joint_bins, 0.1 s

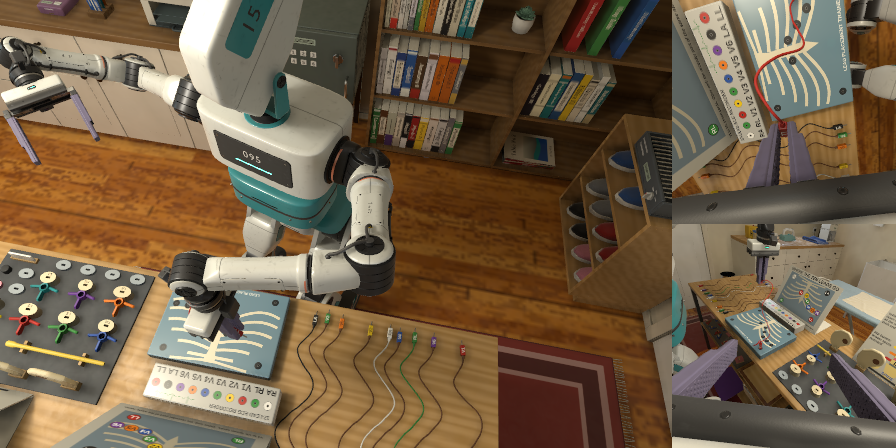R joints 139 115 -101 98 -43 100 -54, 309 -431 352, 42 79 -44, 88 -47 0, 128. L joints 114 27 -104 93 -71 94 -16, 461 140 226, -3 13 -99, -98 -19 0, 11. Torso joints 318. Base. Camera 639 459 1145, -48 -24 -84, -47 88 2

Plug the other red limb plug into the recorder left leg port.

128 128 128 128 128 128 128 255 126 122 133 119 129 122 130 0 128 128 128 128
